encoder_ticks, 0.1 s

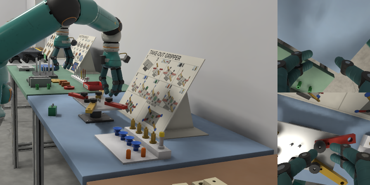R joints 150 58 -111 93 123 -78 121, 527 -119 971, 1 0 -100, 41 -91 0, 23, tips 0 -20 145, 12 19 146, -12 20 146. L joints 134 104 -81 121 -64 101 -94, 391 335 1005, 0 0 -100, -78 -63 0, 41, tips 0 30 145, 12 -29 146, -12 -29 146. Torso joints 366. Base. Camera 250 -1367 1217, 29 94 -19, 96 -29 5
3760,2710,787,3112,3447,1163,3423,23,0,-20,145,12,19,146,-12,20,146,3572,3237,1125,3420,1316,3195,979,41,0,30,145,12,-29,146,-12,-29,146,366,0,0,2048

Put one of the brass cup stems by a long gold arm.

3752,2760,779,3104,3434,1145,3287,26,0,-22,146,12,21,146,-12,22,147,3572,3236,1125,3420,1316,3195,980,41,0,29,146,12,-29,146,-12,-28,147,366,0,0,2048
